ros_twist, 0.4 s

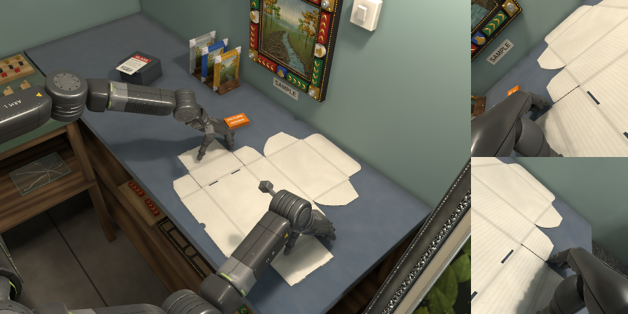R 657 -208 21, -10 0 -100, 99 -6 -10, 96, tips 15 -12 123, 21 106 124, 4 106 125, -13 107 122, -28 104 102. L 683 201 22, -11 0 -99, -99 7 11, 96, tips 15 12 123, 21 -106 124, 4 -106 125, -13 -107 122, -28 -104 102. Base. Camera 131 -576 928, 45 55 -70, 78 -63 0

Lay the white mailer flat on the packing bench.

right_twist: {linear: {x: -0.002, y: 0.001, z: -0.001}, angular: {x: 0.00, y: 0.00, z: 0.00}}
right_gripper: {position: 0.096}
right_thumb: {thumb_x: 0.000, thumb_y: 0.000, thumb_z: 0.000}
right_index: {index_x: 0.000, index_y: 0.000, index_z: 0.000}
right_middle: {middle_x: 0.000, middle_y: 0.000, middle_z: 0.000}
right_ring: {ring_x: 0.000, ring_y: 0.000, ring_z: 0.000}
right_little: {little_x: 0.000, little_y: 0.000, little_z: 0.000}
left_twist: {linear: {x: 0.001, y: -0.001, z: -0.003}, angular: {x: 0.00, y: 0.00, z: 0.00}}
left_gripper: {position: 0.096}
left_thumb: {thumb_x: 0.000, thumb_y: 0.000, thumb_z: 0.000}
left_index: {index_x: 0.000, index_y: 0.000, index_z: 0.000}
left_middle: {middle_x: 0.000, middle_y: 0.000, middle_z: 0.000}
left_ring: {ring_x: 0.000, ring_y: 0.000, ring_z: 0.000}
left_little: {little_x: 0.000, little_y: 0.000, little_z: 0.000}
cmd_vel: {linear: {x: 0.000, y: 0.000}, angular: {z: 0.000}}
